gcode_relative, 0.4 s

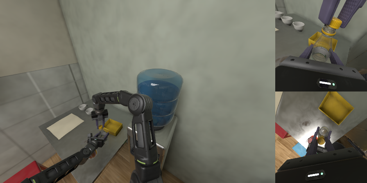R 541 -330 227, 8 12 -99, -53 -84 -15, 31. L 551 -342 111, 40 -79 -45, -89 -45 0, 63. Camera 23 -78 833, 48 -72 -50, -84 -55 0

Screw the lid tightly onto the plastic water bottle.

T1 G91 G1 X1.9 Y2.4 Z-1.1 A-3.3 B1.8 C0.0 S20.8
T2 G91 G1 X0.0 Y0.0 Z0.0 A0.0 B0.0 C0.0 S55.3
